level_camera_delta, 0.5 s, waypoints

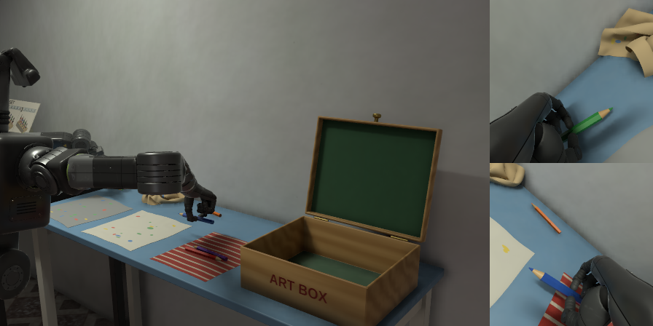R -145 556 1470, 1 100 0, 62 0 79, 2, tips 17 34 106, 19 58 107, 7 44 65, -10 41 58, -22 42 52. L -528 581 1944, 0 100 0, -72 1 -70, 2, tips 18 -34 107, 19 -56 108, 6 -44 64, -10 -42 57, -22 -41 52. Base. Camera 615, 0 25 97, 100 1 0

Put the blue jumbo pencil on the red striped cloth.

R524501380500502501498t500502498i501497498m500500500r500500501l501499501 L500500500500500500498t500496498i501505497m500500500r500501501l501501501
